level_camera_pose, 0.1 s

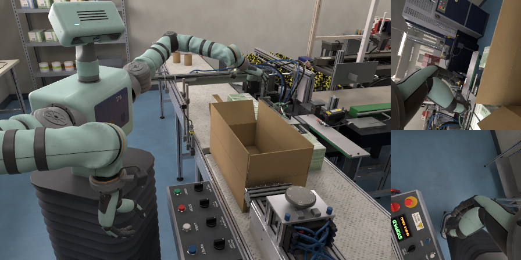R -124 445 443, 51 76 39, -61 65 -47, 24, tips 12 21 104, 18 58 105, 3 58 105. L 286 423 1277, 23 91 35, -97 18 16, 54, tips 13 -6 105, 17 -73 105, 4 -73 105. Base. Camera 780, 0 46 89, 100 0 0
R469611361551576539439565453024t500500500i500500500m500500500 L571606569523591535403518516054t500500500i500500500m500500500 B500500500

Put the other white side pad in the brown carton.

R469611361551576539439565454024m501500500 L564607572508593535400507504054
